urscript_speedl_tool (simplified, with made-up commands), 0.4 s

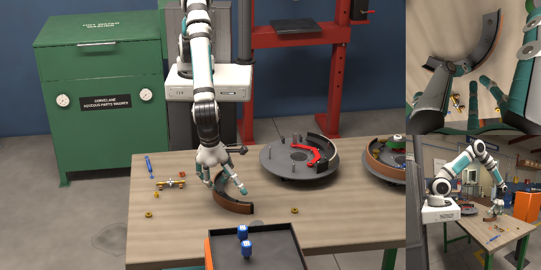R 7 926 1378, 10 99 5, -89 11 -43, 26, tips 0 -21 147, 113 -37 129, 12 17 146, -12 17 146, -113 -37 129. Base. Camera 1006, -2 48 88, 100 4 0

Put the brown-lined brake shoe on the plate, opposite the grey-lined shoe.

speedl(in_tool([0.001, 0.004, 0.017, 0.00, 0.00, 0.00]), a=5)
rq_move(213)
set_thumb([0.000, 0.000, 0.000])
set_index([0.000, 0.000, 0.000])
set_middle([0.000, 0.000, 0.000])
set_ring([0.000, 0.000, 0.000])
set_little([0.000, 0.000, 0.000])
set_base([0.000, 0.000, 0.000])
